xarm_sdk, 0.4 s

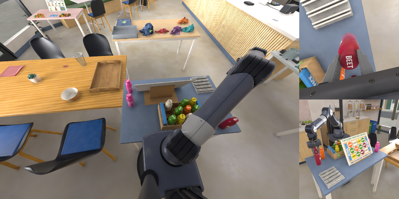R 446 -487 1050, -1 0 -100, -2 -100 0, 35. Base. Head -6 57. Camera 11 144 1602, 54 -6 -84, -11 -99 0
arm.set_servo_cartesian([446.5, -487.3, 1049.9, 179.9, 0.4, -1.4])
arm.set_gripper_position(270)
base.move(0.0, 0.0, 0.0)
head.move(-6.2, 57.2)

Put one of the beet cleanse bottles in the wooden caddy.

arm.set_servo_cartesian([432.1, -416.8, 1117.3, 179.8, 0.4, -1.4])
arm.set_gripper_position(4)
base.move(0.0, -0.1, 0.0)
